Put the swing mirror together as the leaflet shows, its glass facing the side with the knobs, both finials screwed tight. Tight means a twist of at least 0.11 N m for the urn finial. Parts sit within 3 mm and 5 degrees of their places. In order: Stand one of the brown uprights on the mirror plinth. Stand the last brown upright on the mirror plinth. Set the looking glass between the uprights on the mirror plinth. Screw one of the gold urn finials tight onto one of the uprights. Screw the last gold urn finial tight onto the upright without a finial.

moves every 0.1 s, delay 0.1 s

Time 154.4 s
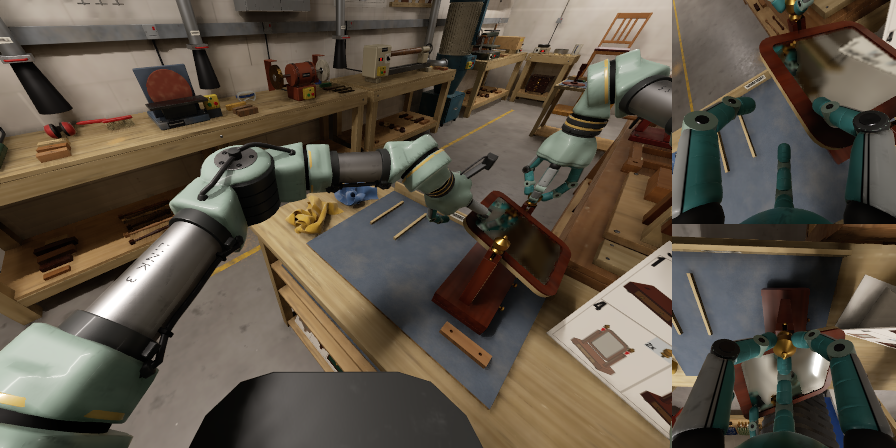C542 R623583369499600500505500400021t500482646i516509646m484510645e615531298 L576586360567565536557486419074t500545647i539478647m461478647e469546319 E500541

R498498498500566500500
R497498498500566500500
R497498498500566500500 Lt500500499
R497498497500566501500m517489490
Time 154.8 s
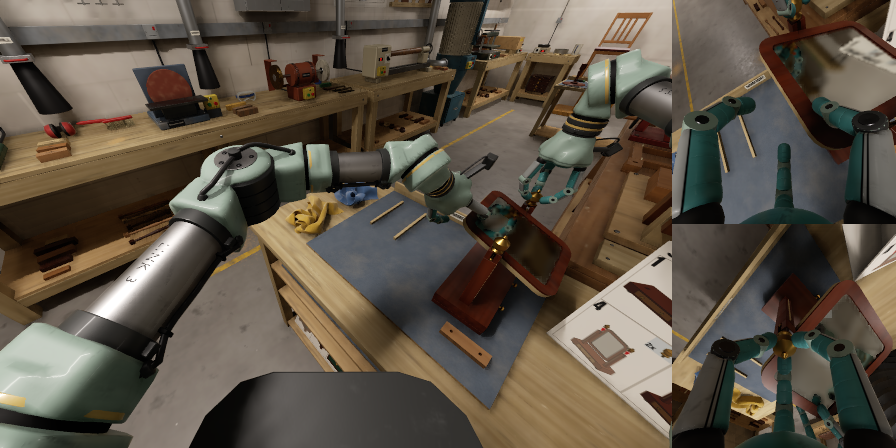C542 R623583369500600500440500420021t500482646i516509646m484510646e615532298 L576586360567565536557486419074t500544647i539478647m461478647e469546319 E500541

R498498498500566501500
R498498498500566500500
R498498498500566500500
R498498498500566500500 Lt500500501
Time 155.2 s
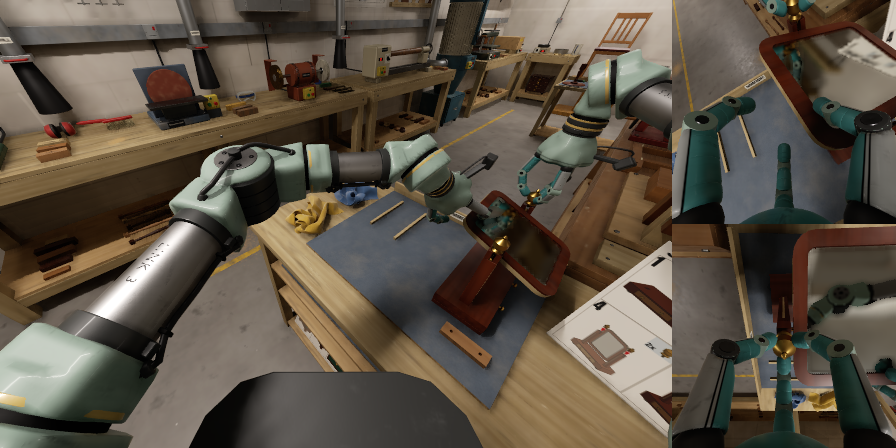C542 R623583369499600500401499487021t500482646i516509646m483509646e615533298 L576586360567565536557486419074t500545646i539478647m461478647e469546319 E500541

R498498498500566500500
R498498498500566500500
R498498498500566500500 Lt500499500
R498498498501566500500
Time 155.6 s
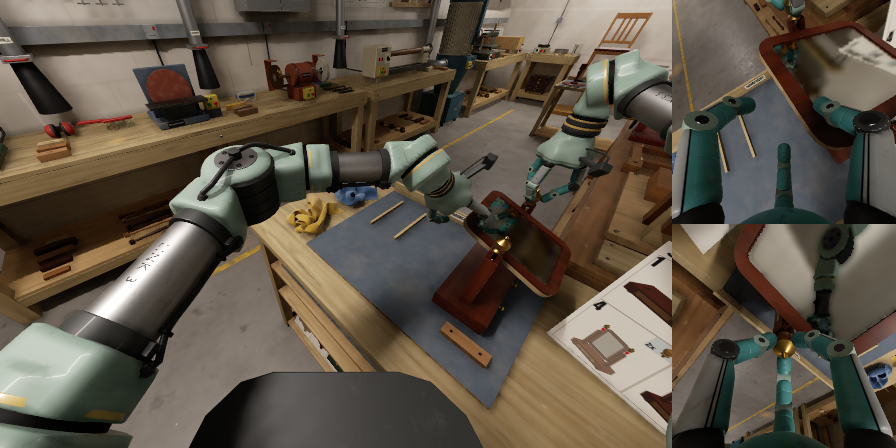C542 R623583369500600500422500562021t500482646i516509646m483509646e616535299 L576586360567565536557486419074t500546647i539478647m461478647e469546319 E500541

R498498498501566500500
R498498497501566500500
R498498497500566501500
R499498498500558501500
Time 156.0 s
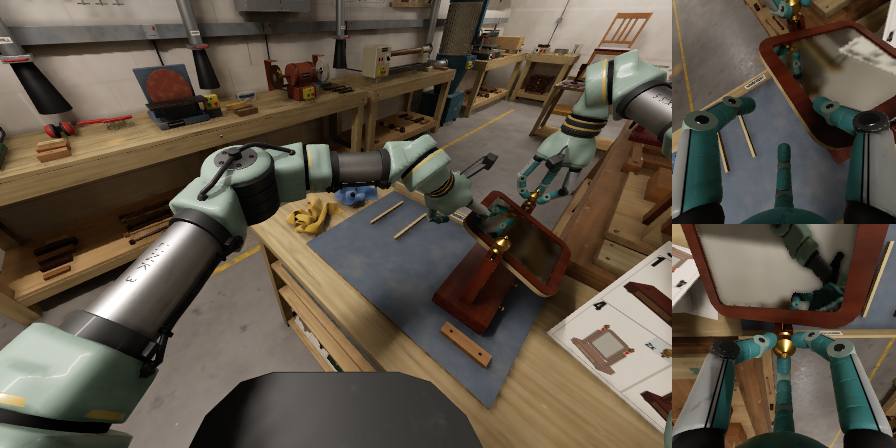C542 R623583369500600500489500599021t500482646i516509646m483509646e616536299 L576586360567565536557486419074t500545647i539478647m461478647e469546319 E500541

R499498498500538500500m518491490
Lt500499499
R498498498
hold
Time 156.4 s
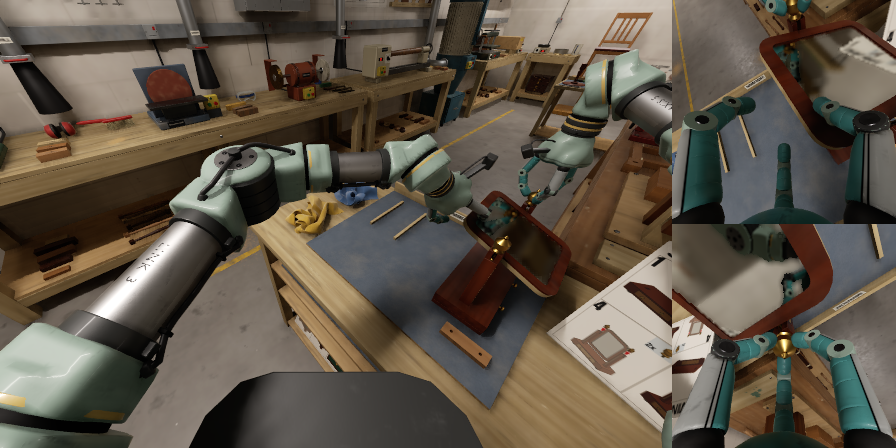C542 R623583368500600500541500591021t500482646i516509646m484510646e616537299 L576586360567565536557486419074t500545647i539478647m461478647e469546319 E500541

hold
R498499498501499500500t500508497i489494495m511494495 Lt500499500
R498499498501497500500t500501499i498499499m502499499
R498499498500494500500t500499500i501501500m499501500
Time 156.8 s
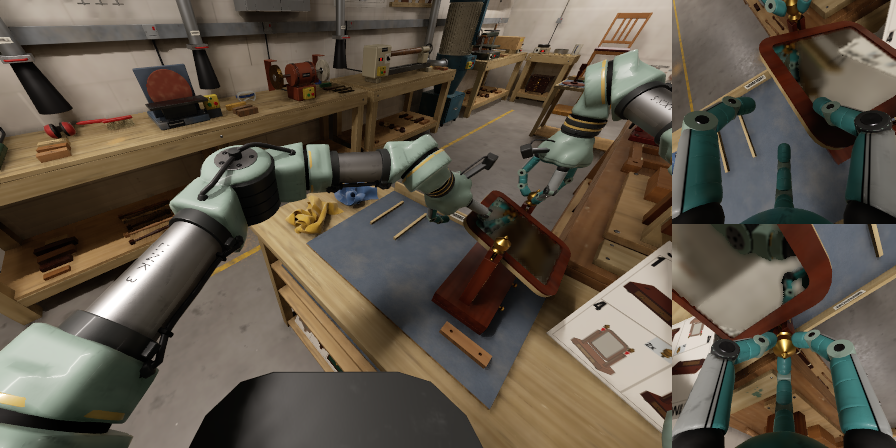C542 R623583368500600500540500592022t500482646i516510646m483510646e616537299 L576586360567565536557486419074t500545646i539478647m461478647e469546319 E500541

R499499498500488500500t500498500i502501500m498501500
R499499498500471500500t500497500i503501500m497502500 Lt500499501
R499499498500453500500t500494500i505502500m496503500
R499499498500439500500t500494500m496502500
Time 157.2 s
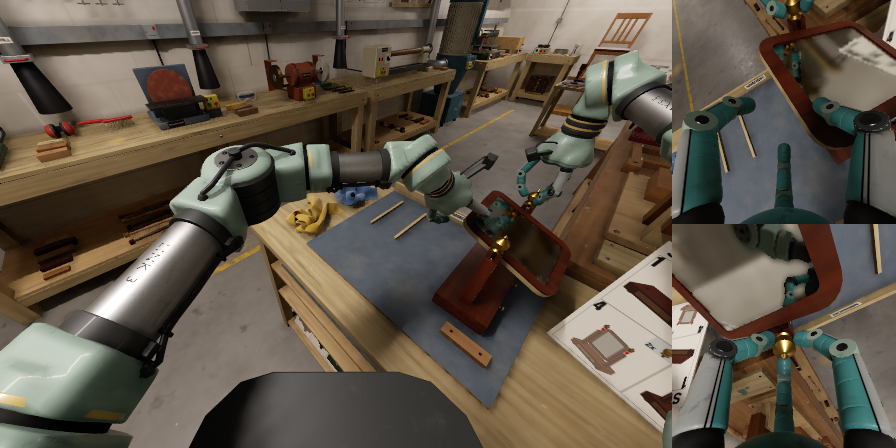C542 R623583368500600500511500599030t500478646i520511646m480512646e616537298 L576586360567565536557486419074t500545647i539478647m461478647e469546319 E500541

R498498498500435500500i503502500m498501500
R498498498500434500500
R498498498500434500500
R498498498499434500500
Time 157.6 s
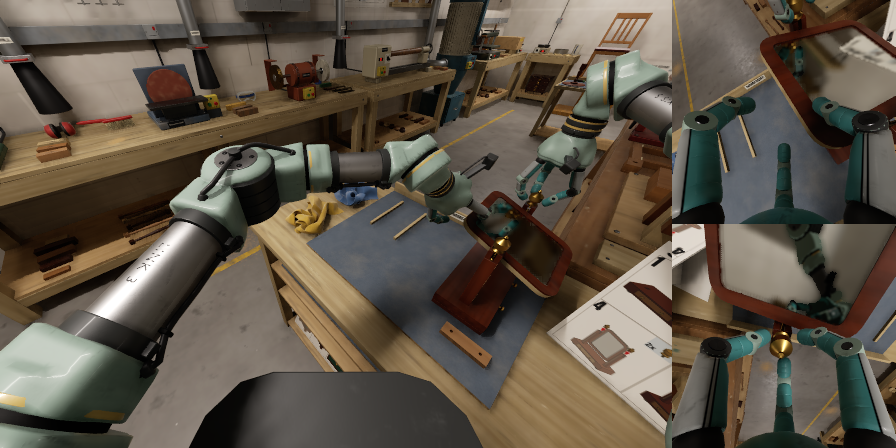C542 R623583369500600500446500584036t500474646i522513646m478513646e616536298 L577586360567565536557486419074t500545647i539478647m461478647e469546319 E500541

R498498498500433500500 Lt500500499
R498498498500433500500
R499498498500433500500
R499499498500434499500
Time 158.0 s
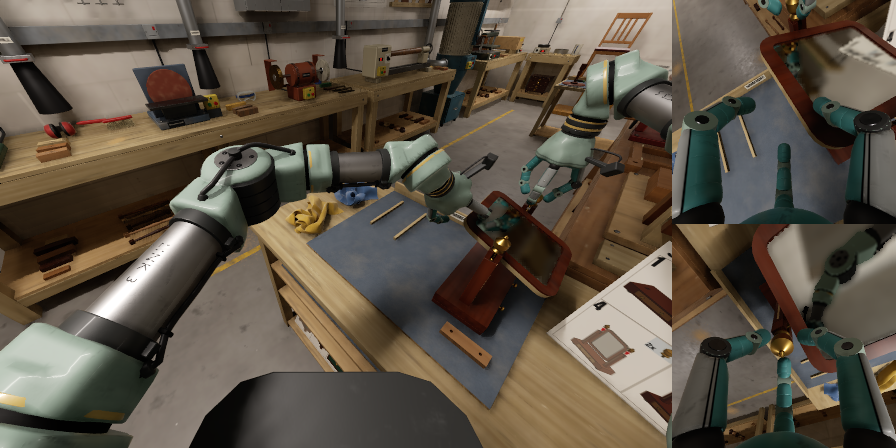C542 R623583368499600499402499519036t500474646i523513646m478513646e615534298 L576586360567565536557486419074t500545646i539478647m461478647e469546319 E500541

R498498498500434500500 Lt500499500
R498498498500434500500
R498498498500433500500
R499499498500433500500
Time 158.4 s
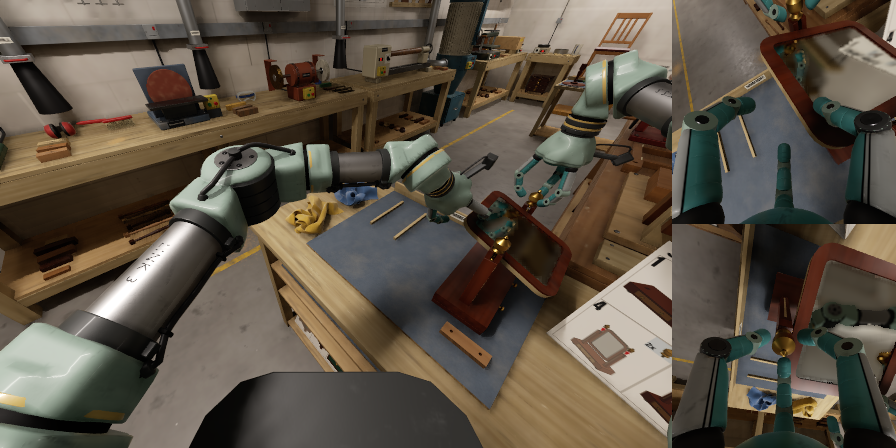C542 R623583369500600499424499435036t500474646i523513646m478513646e614532299 L576586360567565536557486419074t500545646i539478647m461478647e469546319 E500541

R498499497500433500500
R499498498500434500500
R498498498500434500500
R499498498500434500500
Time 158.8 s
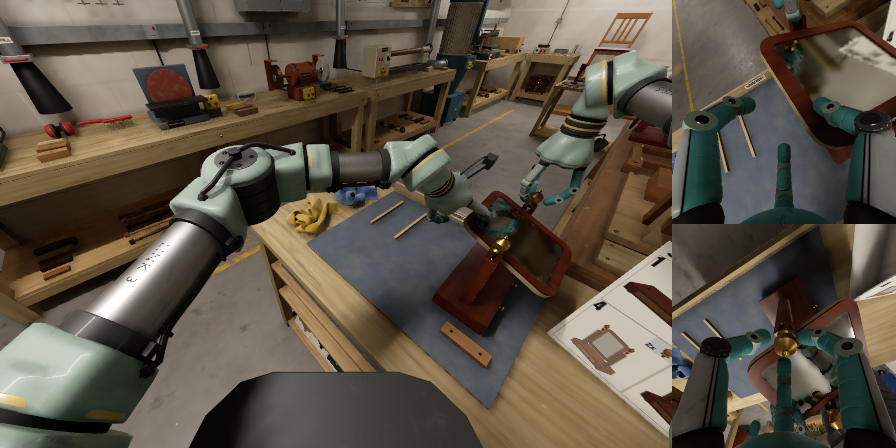C542 R623583369500600499494499400036t500474646i523513646m478513646e614531298 L576586360567565536557486419074t500545646i539478647m461478647e469546319 E500541

R498498497500434500500
R498498498500433500500 Lt500498501
R498499498500433500500
R499499498500433500500
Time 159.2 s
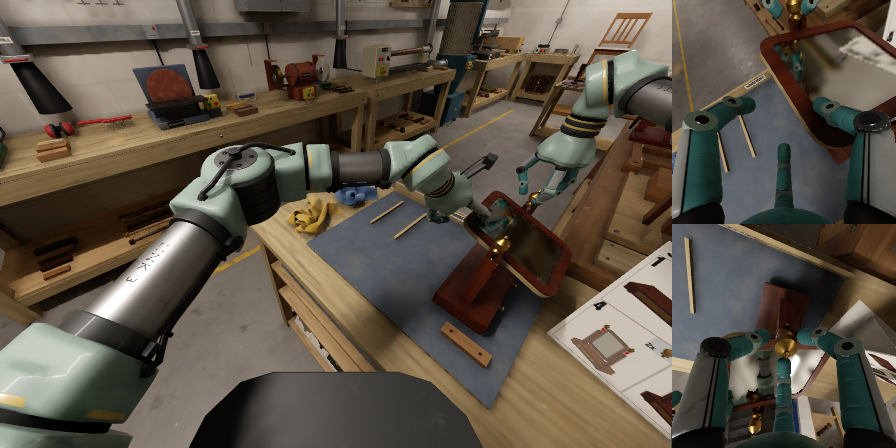C542 R623583368500600499560499420036t500474646i523513646m478513646e614530298 L577586360567565536557486419074t500545647i539478647m461478647e469546319 E500541

R499498498500434500500 Lt500499500
R499498497500434500500
R498498498500434500500 Lt500500499
R498499498500433500500
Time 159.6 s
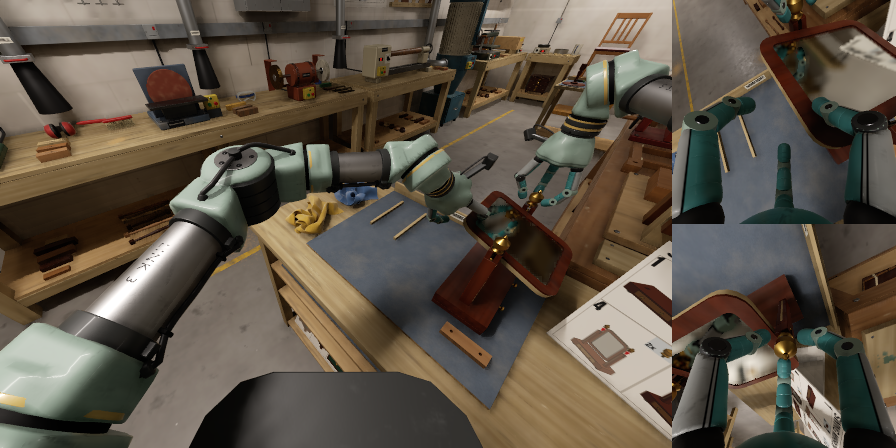C542 R623583369500600500600500497036t500474646i523513646m478513646e614529298 L577586360567565536557486419074t500544647i539478647m461478647e469546319 E500541

R498499498500437500500
R498498498500456500500
R498498498500477500500
hold
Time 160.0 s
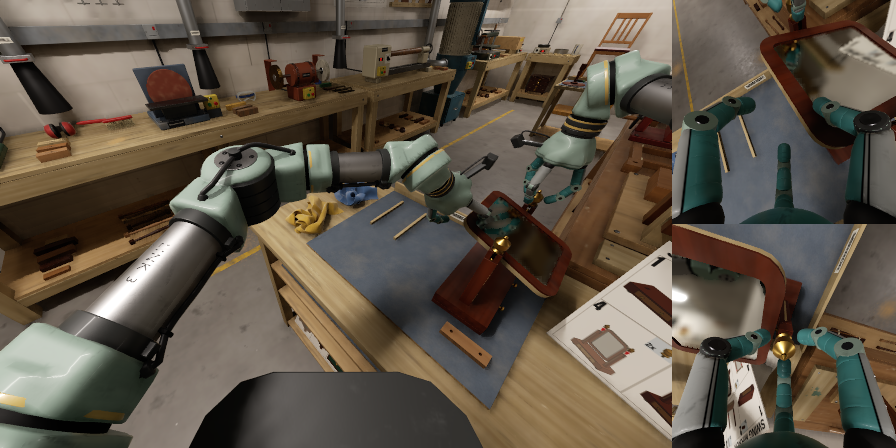C542 R623583369500600500585500553036t500474646i523513646m478513646e614529298 L576586360567565536557486419074t500545646i539478647m461478647e469546319 E500541

hold
hold
R499499497500502500500t500504500i497498500m502498500
R499499497500503500500i496498500m503498500
R499499497500505500500t500504500i496498500
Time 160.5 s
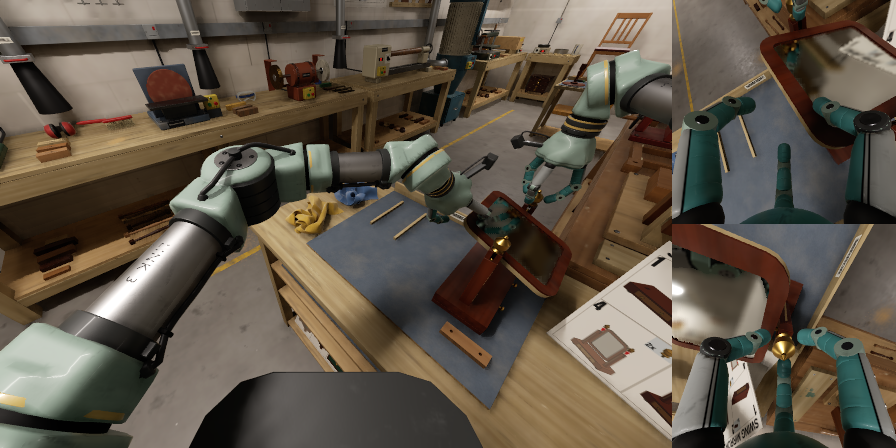C542 R623583369500600500585500553033t500476646i521512646m478512646e614529298 L577586360567565536557486419074t500545646i539478647m461478647e469546319 E500541

R498498498500509500500t500504500i496498500m503498500
R498498498500526500500t500504500i496498500m503498500
R498498498500546500500t500504500i496498500m503498500
R498499498500560500500t500505500i500499500m499500500
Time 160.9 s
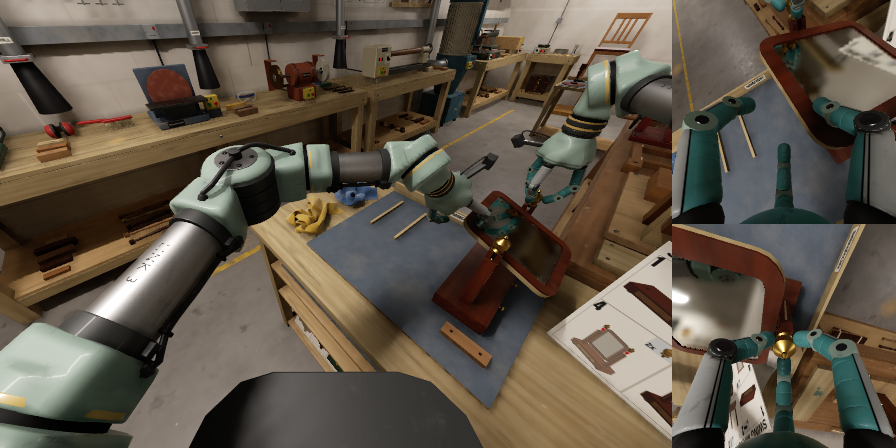C542 R623583369500600500590500543026t500480646i518510647m481511646e614529298 L577586360567565536557486419074t500545646i539478647m461478647e469546319 E500541

R498499498500566500500t500502499i496498498m503498499
R498499498500567500500t500507496i489494494m511493494
R499498498500567500500t500511494i481491490m519489490
R499498498501567500500t500512494i480492489m520488489
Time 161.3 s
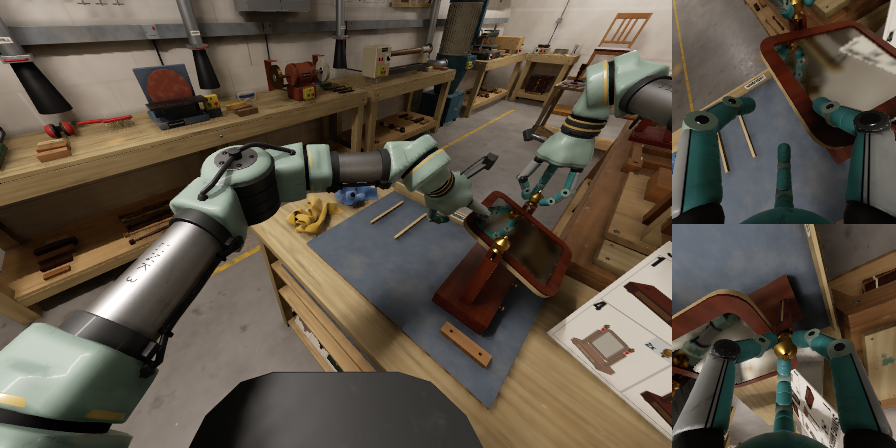C542 R623583369500600500592500460021t500484645i517508646m482511646e614530298 L576586360567565536557486419074t500545646i539478647m461478647e469546319 E500541

R498497498501567500500
R498497497500567500500i480494490 Lt500500501
R497497497500567500500
R498497497500567500500i479495490
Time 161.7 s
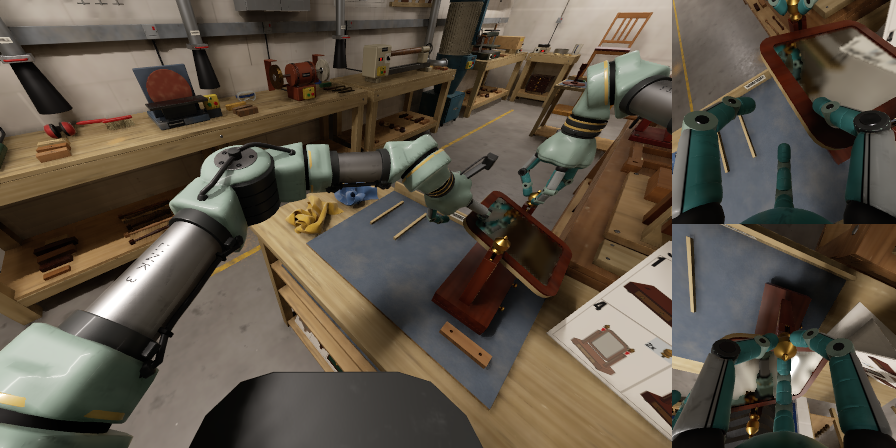C542 R623583368500600500535500406020t500484645i516507646m482510646e614530298 L576586360567565536557486419074t500545647i539478647m461478647e469546319 E500541

R498498498500566500500
R498498497500566500500e497509506
R498498498500567500500 Lt500499499
R498497497500567500500
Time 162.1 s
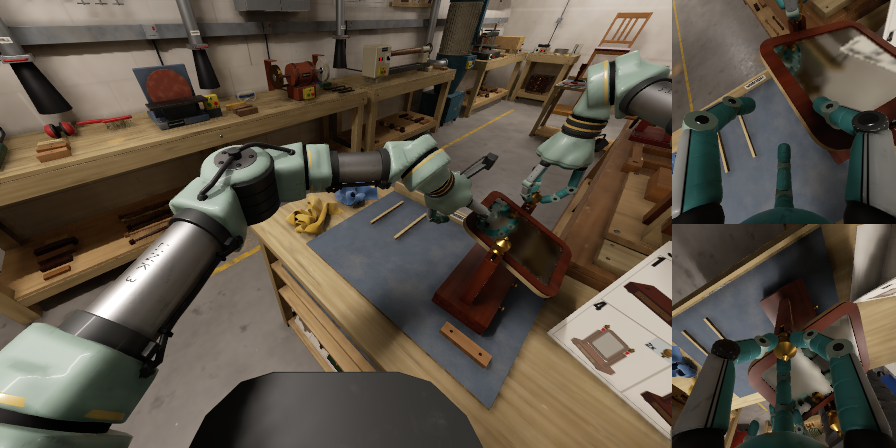C542 R623583369500600500467500406020t500484645i516507646m482510646e615531298 L576586360567565536557486419074t500545647i539478647m461478647e469546319 E500541

R498498498500567500500i479496490
R498498498500567500500
R497497498501567500500
R497497498501567500500
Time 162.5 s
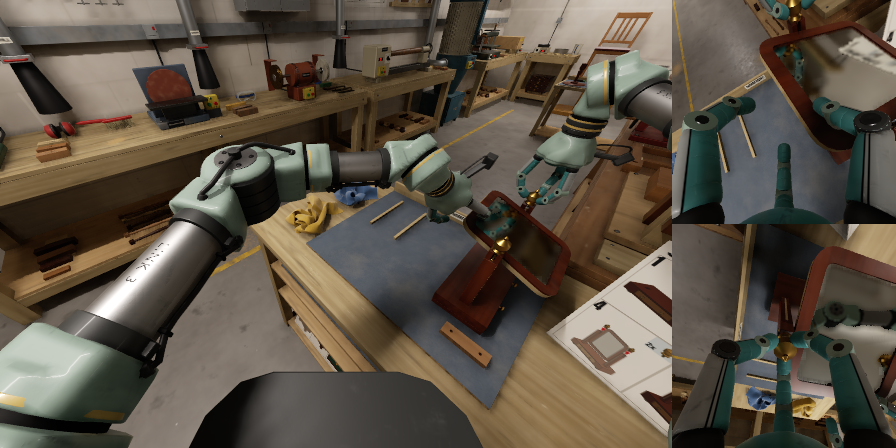C542 R623583368500600500405500469020t500484645i516508646m482510646e615533298 L576586360567565536557486419074t500545646i539478647m461478647e469546319 E500541

R497498498501567500500
R497498498500567501500i479497490m520489489
R497497498500566501500
R498497499500566500500
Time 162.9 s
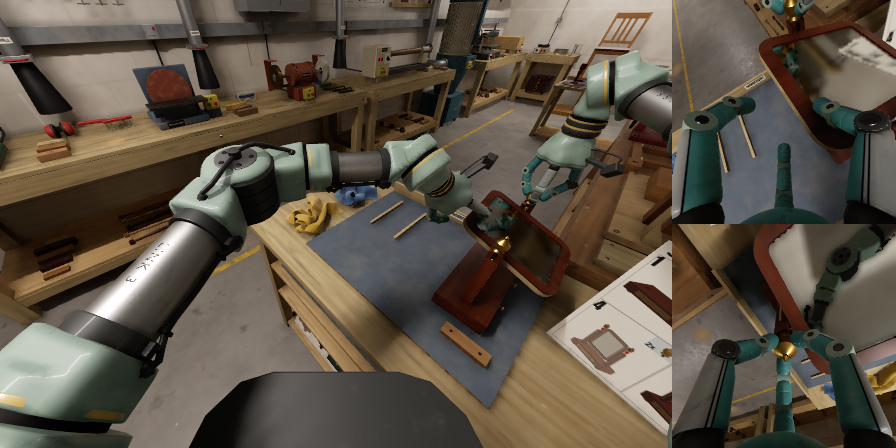C542 R623583368500600500412500547020t500484645i516508646m482510646e616535298 L576586360567565536557486419074t500545646i539478647m461478647e468546319 E500541

R498497499500567500500
R498497499501567500500
R498498498501567500500
R498497498501567500500
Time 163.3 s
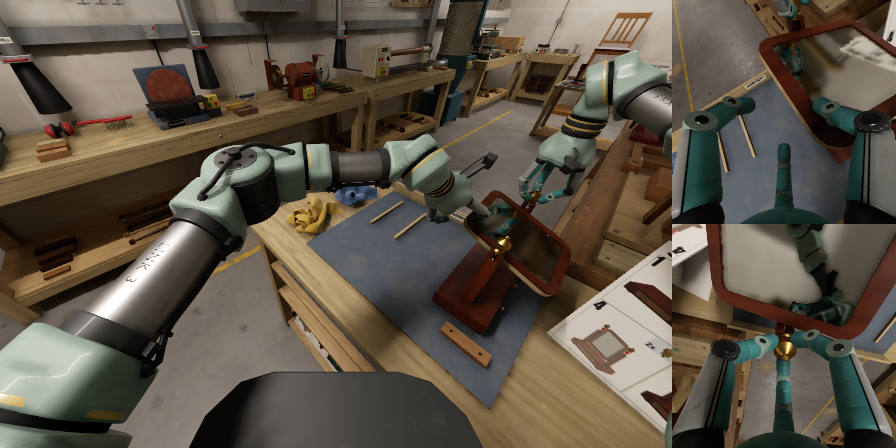C542 R623583368500600500472500596020t500484645i516508646m481510646e616536298 L576586360567565536557486419074t500545646i539478647m461478647e469546319 E500541

R498497498500563500500
R498497498500544500500t500510495i478497489m520490489
R498497498500523500500
hold
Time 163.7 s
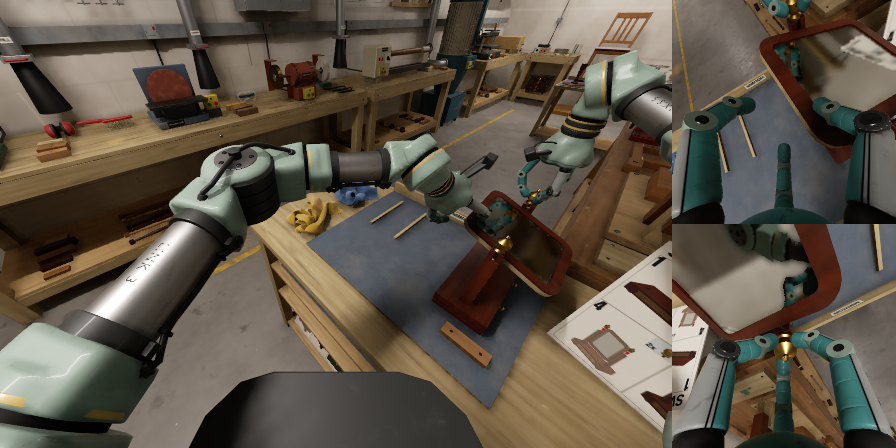C542 R623583368500600500535500594020t500484645i515509646m481510646e616537299 L576586360567565536557486419074t500545646i539478647m461478647e469546319 E500541

Lt500499501
hold
Rt500509496m522491489
hold
hold
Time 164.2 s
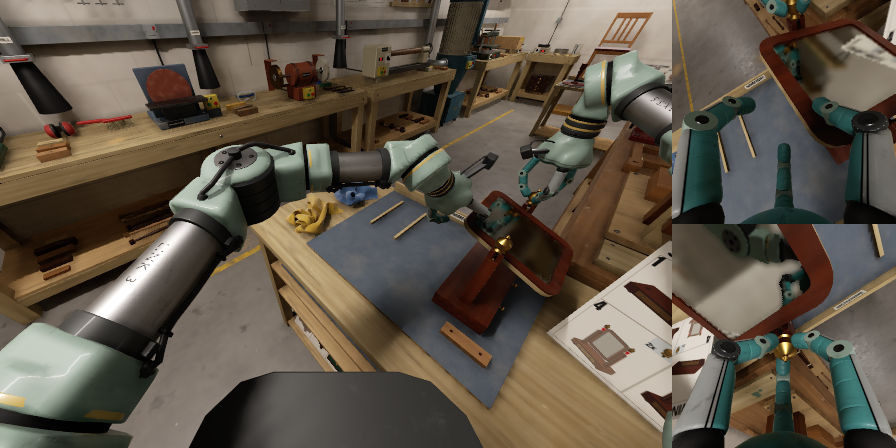C542 R623583368500600500541500591020t500485645i515509646m481510646e616538299 L576586360567565536557486419074t500544647i539478647m461478647e469546319 E500541

R499496498 Lt500500499
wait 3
R498497498501499500500t500506497i485495493m517494492
R498497498501497500500t500502499i494499498m506498498
R498498498500494500500t500499500i501500500m499500500
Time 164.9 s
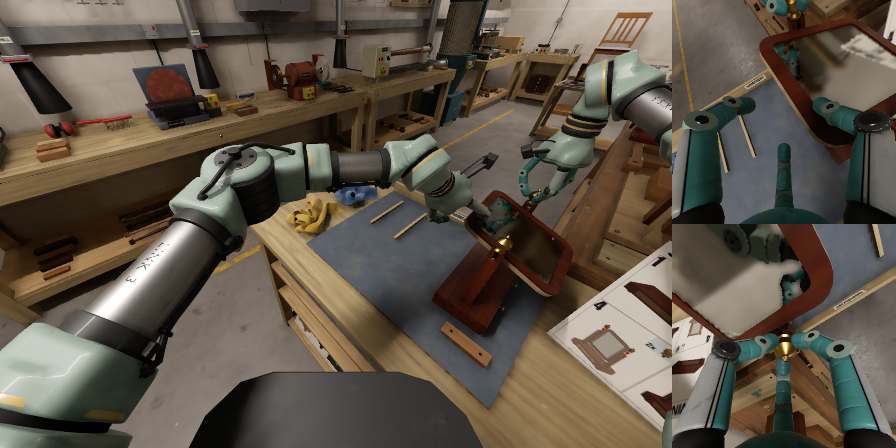C542 R623583368500600500540500592021t500485645i515509646m481510646e616537299 L576586360567565536557486419074t500545646i539478647m461478647e469546319 E500541

R498498498500488500500t500498500i501501500m498501500
R498498498500471500500t500497500i502502500m498502500
R499498498500453500500t500496500i503502500m497502500
R499499498500440500500t500493500i505503500m497503500
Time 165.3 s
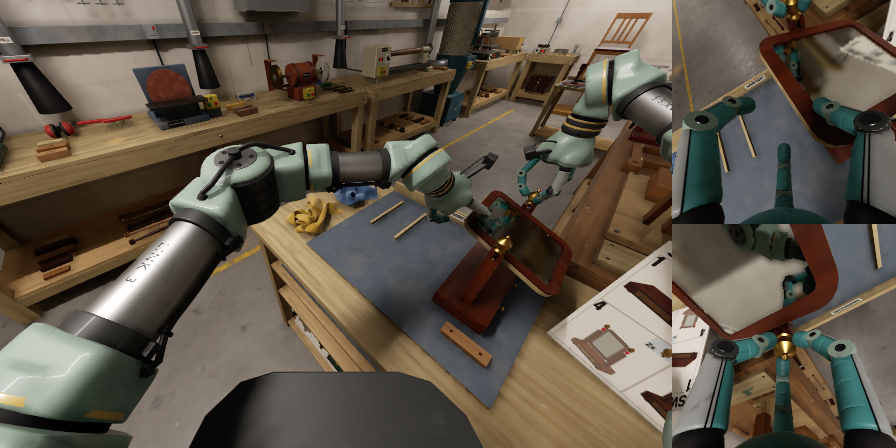C542 R623583369500600501526499596026t500481646i517510646m478511647e616537299 L576586360567565536557486419074t500545646i539478647m461478647e469546319 E500541

R499499498499435500500t500492501i505502500m499501500
R498499498500434500500
R498498498500433499500t500498501m501500500
R498498498500433500500
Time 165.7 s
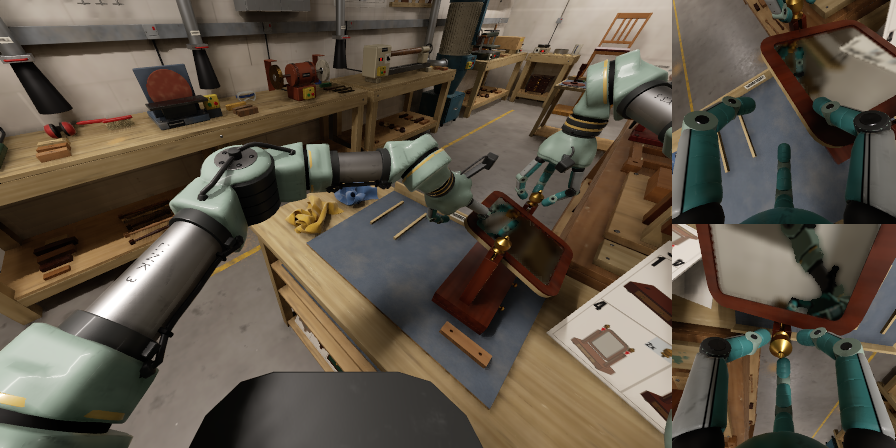C542 R623583369500600500454500589037t500473646i522513646m476513647e616535299 L576586360567565536557486419074t500545646i539478647m461478647e469546319 E500541

R499498498500433499500t500501500
R499498498499434500500
R498498498500434499500
R498499498500434500500
